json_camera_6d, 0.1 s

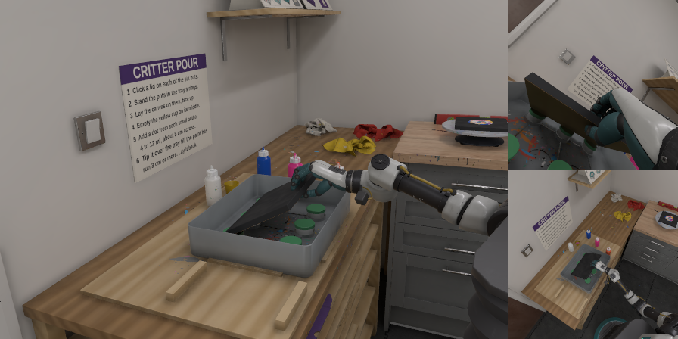R 116 55 1162, -70 50 51, -59 -81 -2, 11, tips 15 33 124, 21 58 123, 4 59 122, -12 59 122, -28 60 109. Base. Camera 568, -4 -95 -32
{"arm": {"position": [0.116, 0.055, 1.162], "rotation": [-0.405, 0.315, -0.859, -0.592, -0.805, -0.016], "gripper": 0.011, "thumb": [0.015, 0.033, 0.124], "index": [0.021, 0.058, 0.123], "middle": [0.004, 0.059, 0.122], "ring": [-0.012, 0.059, 0.122], "little": [-0.028, 0.060, 0.109]}, "base": [0.000, 0.000, 0.000]}

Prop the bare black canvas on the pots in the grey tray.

{"arm": {"position": [0.125, 0.082, 1.167], "rotation": [-0.417, 0.308, -0.855, -0.599, -0.801, 0.004], "gripper": 0.000, "thumb": [0.016, 0.059, 0.113], "index": [0.020, 0.045, 0.118], "middle": [0.004, 0.057, 0.123], "ring": [-0.012, 0.058, 0.121], "little": [-0.028, 0.060, 0.109]}, "base": [0.000, 0.000, 0.000]}
